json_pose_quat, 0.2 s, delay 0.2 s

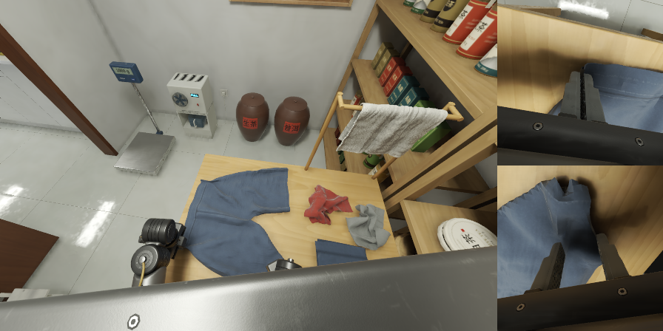R 151 -110 838, 1 0 -100, -95 -32 -1, 41. L 308 243 832, 0 -1 -100, 96 -28 0, 3. Base. Head -6 54. Camera 123 -7 1600, 58 -6 -81, -10 -100 0
{"right": {"position": [0.151, -0.110, 0.838], "rotation": [0.003, -0.814, 0.581, -0.002], "gripper": 0.041}, "left": {"position": [0.308, 0.243, 0.832], "rotation": [0.003, 0.800, 0.600, -0.001], "gripper": 0.003}, "base": [0.000, 0.000, 0.000], "head": [-0.098, 0.949]}

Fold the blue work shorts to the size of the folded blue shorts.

{"right": {"position": [0.151, -0.109, 0.826], "rotation": [0.004, -0.813, 0.582, -0.002], "gripper": 0.038}, "left": {"rotation": [0.002, 0.800, 0.600, -0.002], "gripper": 0.000}}
